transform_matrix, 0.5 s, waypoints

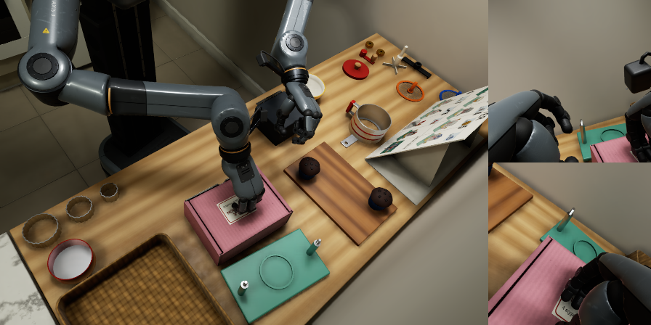R 637 -260 95, -20 8 -98, 93 -30 -21, 25, tips 17 25 123, 25 67 124, 6 68 124, -14 68 121. L 655 -119 179, 19 -58 -79, -92 18 -35, 16, tips 17 -24 107, 26 -69 109, 6 -44 75, -13 -41 67. Base. Camera 819 -636 819, -26 51 -82, 78 62 13
right matrix: 0.314 0.928 -0.201 0.637 0.949 -0.305 0.077 -0.260 0.010 -0.215 -0.977 0.095; gripper: 0.025; thumb: 0.017 0.025 0.123; index: 0.025 0.067 0.124; middle: 0.006 0.068 0.124; ring: -0.014 0.068 0.121
left matrix: -0.346 -0.918 0.192 0.655 -0.792 0.177 -0.584 -0.119 0.502 -0.354 -0.789 0.179; gripper: 0.016; thumb: 0.017 -0.024 0.107; index: 0.026 -0.069 0.109; middle: 0.006 -0.044 0.075; ring: -0.013 -0.041 0.067
base: 0.000 0.000 0.000

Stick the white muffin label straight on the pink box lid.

right matrix: 0.313 0.929 -0.198 0.619 0.950 -0.303 0.076 -0.254 0.010 -0.212 -0.977 0.092; gripper: 0.026; thumb: 0.017 0.025 0.124; index: 0.026 0.068 0.124; middle: 0.006 0.068 0.125; ring: -0.015 0.068 0.121
left matrix: -0.351 -0.918 0.184 0.656 -0.791 0.186 -0.583 -0.119 0.501 -0.350 -0.791 0.179; ring: -0.013 -0.041 0.066
